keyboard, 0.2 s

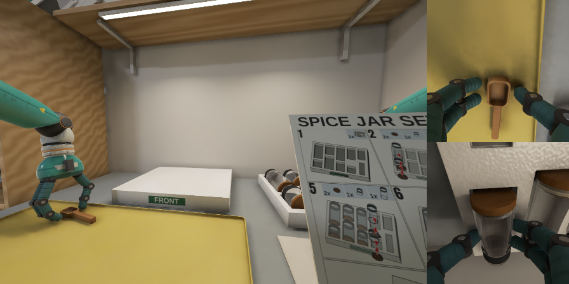R 541 177 533, -6 92 39, -100 -8 4, 35, tips 0 -29 145, 12 24 146, -12 22 146. L -394 212 373, 17 98 -8, 33 1 94, 40, tips 0 29 146, 12 -28 146, -12 -28 147. Base. Camera 236, 0 8 100, 100 0 0

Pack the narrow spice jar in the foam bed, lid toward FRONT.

R> x12 thumb 0 -25 8 index 0 22 6 middle 0 21 7 L> x10 thumb 0 -2 0 index 0 1 0 middle 0 2 0
